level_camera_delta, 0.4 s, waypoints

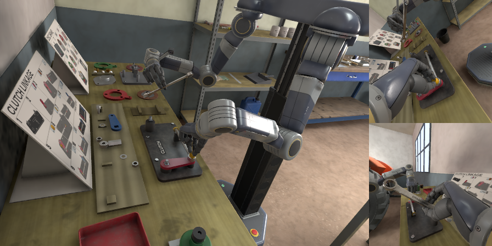R -35 361 880, 50 58 -65, -33 -57 -76, 15, tips 15 29 124, 23 58 125, 6 59 125, -10 43 56, -22 42 51. L 99 453 587, -2 100 4, 35 4 -94, 3, tips 15 -38 125, 24 -56 125, 6 -56 125, -10 -40 66, -22 -40 59. Base. Camera 527, 8 51 85, 99 -15 0

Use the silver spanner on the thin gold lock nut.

R480518516513484522485t502513497i499493497m500495498r500500500l500500500 L501516499499500498506t500500500i502488503m499501500r500500500l501500500 B500500500
